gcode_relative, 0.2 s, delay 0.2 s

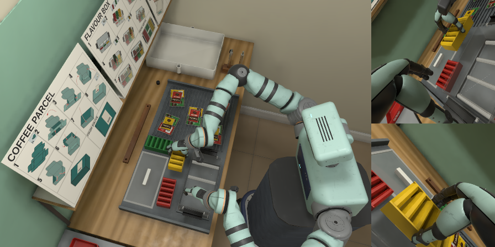R 618 -122 142, 1 0 -100, 98 -21 1, 56, tips 13 3 106, 17 72 106, 3 72 105. L 540 96 211, 0 1 -100, -81 58 0, 81, tips 13 10 103, 18 -89 104, 3 -90 105. Base. Camera 620 457 1343, -3 -52 -85, -100 1 2

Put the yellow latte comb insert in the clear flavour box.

T1 G91 G1 X-16.9 Y3.6 Z1.9 A0.2 B0.4 C12.3 S41.4
